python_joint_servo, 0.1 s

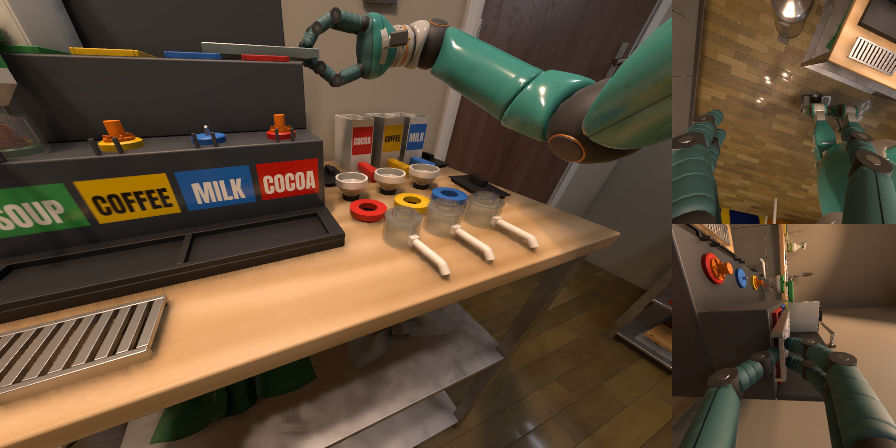R joints 43 54 17 84 127 -81 -65, 547 -300 228, 29 95 -8, 2 8 100, 3, tips 0 -12 146, 12 9 146, -12 8 146. L joints 84 134 -31 137 -46 91 -51, 266 339 282, 0 0 -100, 0 -100 0, 126, tips 0 75 145, 12 -74 147, -12 -74 147. Torso joints 391. Base. Head -38 31. Camera 167 -55 179, 67 -52 -52, -61 -79 0
right.servo_j([0.750, 0.940, 0.288, 1.459, 2.213, -1.408, -1.131])
right.gripper.move(0.003)
right.move_thumb(0.000, -0.012, 0.146)
right.move_index(0.012, 0.009, 0.146)
right.move_middle(-0.012, 0.008, 0.146)
left.servo_j([1.464, 2.336, -0.539, 2.387, -0.794, 1.585, -0.897])
left.gripper.move(0.126)
left.move_thumb(0.000, 0.075, 0.145)
left.move_index(0.012, -0.074, 0.147)
left.move_middle(-0.012, -0.074, 0.147)
torso.move(0.391)
base.move(0.000, 0.000, 0.000)
head.move(-0.661, 0.547)

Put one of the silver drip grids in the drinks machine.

right.gripper.move(0.015)
right.move_thumb(0.000, -0.020, 0.146)
right.move_index(0.012, 0.017, 0.146)
right.move_middle(-0.012, 0.016, 0.146)
